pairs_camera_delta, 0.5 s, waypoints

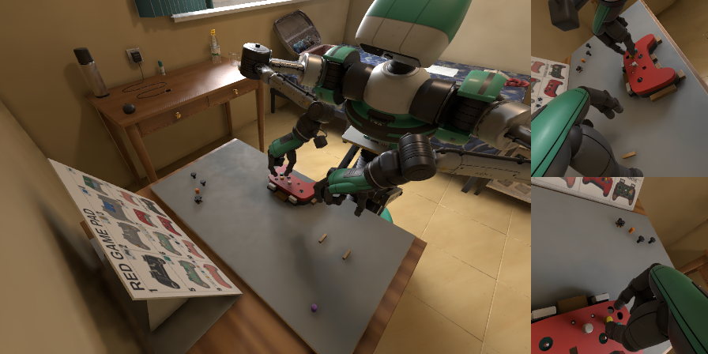R 48 -13 747, 2 75 66, -100 3 -1, 8, tips 15 30 125, 15 63 125, 7 43 71, -10 41 64, -22 40 58. L 184 67 591, 2 75 66, 83 36 -42, 78, tips 15 0 124, 24 -93 125, 6 -94 125, -10 -40 66, -21 -39 60. Base. Camera 564, -2 -74 -67

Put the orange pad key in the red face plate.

R: position x=-183 y=+0 z=-23 rotation rx=+0.0 ry=-14.3 rz=-12.4 grip=+1 thumb thumb_x=+0 thumb_y=+0 thumb_z=+0 index index_x=+0 index_y=+0 index_z=+0 middle middle_x=+0 middle_y=+0 middle_z=+3 ring ring_x=+0 ring_y=-1 ring_z=+1 little little_x=+1 little_y=-1 little_z=+1 | L: position x=+0 y=+0 z=+0 grip=+1 middle middle_x=+0 middle_y=+0 middle_z=+0 little little_x=+0 little_y=+0 little_z=+0 | base forward=+0 left=+0 turn_left=+0.0
